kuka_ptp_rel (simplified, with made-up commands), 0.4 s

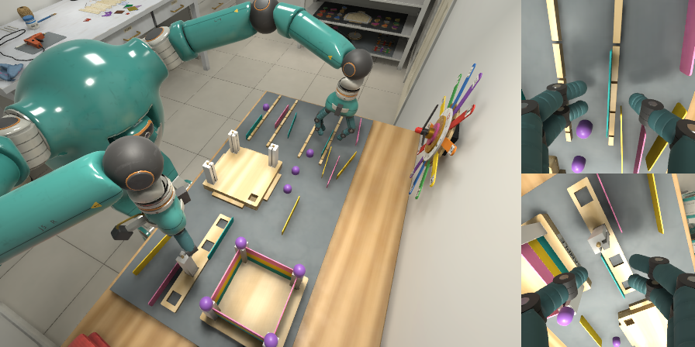R joints 126 72 -72 101 107 -99 -102, 510 -190 155, 0 1 -100, -95 32 0, 41, tips 0 -30 145, 12 29 147, -12 28 147. L joints 132 65 -112 60 -59 84 19, 630 344 61, -9 -1 -100, 99 6 -9, 42, tips 0 30 146, 12 -30 146, -12 -29 146. Torso joints 343. Camera 774 -295 651, -34 51 -79, 85 52 -3

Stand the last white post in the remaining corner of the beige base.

R: PTP_REL {A1 -1.77, A2 1.45, A3 -1.47, A4 0.91, A5 -1.49, A6 2.22, A7 -5.65}
L: PTP_REL {A1 -0.06, A2 -0.02, A3 -0.01, A4 0.02, A5 0.00, A6 -0.05, A7 0.02}
